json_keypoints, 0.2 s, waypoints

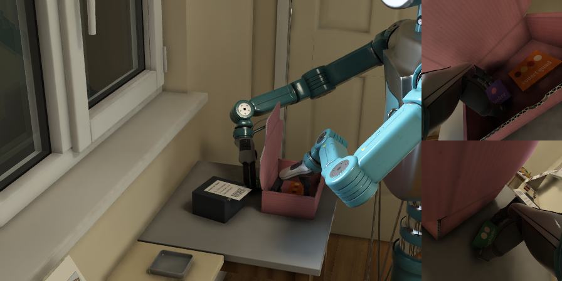R 519 -99 16, -15 0 -99, 2 100 0, 77, tips 15 0 124, 21 90 125, 4 95 125. L 401 32 26, -1 0 -100, -98 20 1, 51, tips 15 -11 124, 21 -76 125, 4 -77 125. Base. Camera 486 1638 890, 9 -92 -39, -100 -9 0
{"right": {"points": [536.9, -99.7, 135.1, 517.9, -147.8, 16.4, 519.9, -50.5, 16.5], "thumb": [15.4, 0.5, 124.4], "index": [21.3, 90.1, 125.3], "middle": [4.4, 95.3, 125.2]}, "left": {"points": [402.4, 31.6, 145.8, 366.6, 38.9, 26.1, 436.2, 24.9, 25.5], "thumb": [15.4, -10.6, 124.3], "index": [21.4, -76.2, 124.9], "middle": [4.3, -76.7, 125.2]}, "base": [0.0, 0.0, 0.000]}

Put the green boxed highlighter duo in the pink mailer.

{"right": {"points": [536.4, -99.8, 134.2, 517.7, -143.5, 15.6, 519.6, -55.6, 15.5], "thumb": [15.4, 5.5, 124.4], "index": [21.3, 85.7, 125.3], "middle": [4.4, 90.3, 125.2]}, "left": {"points": [402.2, 31.8, 136.8, 373.9, 37.4, 17.0, 429.0, 26.3, 16.6], "thumb": [16.2, -27.2, 122.3], "index": [21.1, -65.4, 123.0], "middle": [4.3, -70.1, 123.8]}, "base": [-0.1, 0.2, 0.000]}
